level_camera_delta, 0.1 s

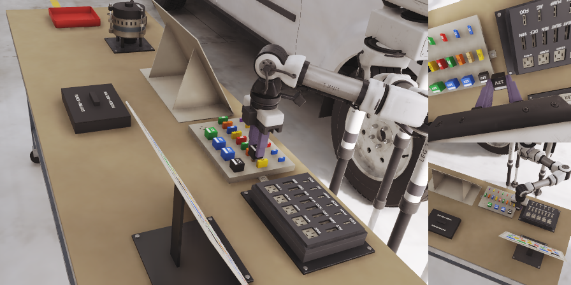R 159 591 949, 0 100 1, 42 1 -91, 27. Base. Camera 687, 5 52 85, 100 -9 0

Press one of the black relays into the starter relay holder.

R524500454500500500473 B500500500
